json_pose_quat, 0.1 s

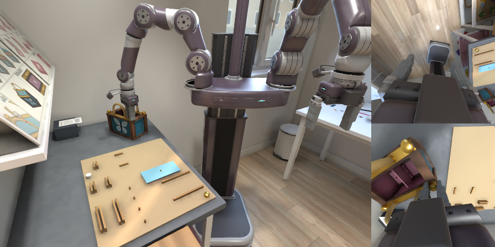R -8 -529 141, 0 1 -100, 76 65 1, 20. L 426 163 325, 0 0 -100, 0 -100 0, 94. Base. Camera 923 -259 578, -89 2 -45, 1 100 1
{"right": {"position": [-0.008, -0.529, 0.141], "rotation": [0.000, 0.421, 0.907, 0.003], "gripper": 0.020}, "left": {"position": [0.426, 0.163, 0.325], "rotation": [0.001, -1.000, 0.000, 0.001], "gripper": 0.094}, "base": [0.000, 0.000, 0.000]}

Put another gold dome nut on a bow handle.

{"right": {"position": [-0.007, -0.529, 0.142], "rotation": [-0.004, 0.604, 0.797, 0.004], "gripper": 0.035}, "left": {"rotation": [0.000, -1.000, 0.000, 0.001]}}
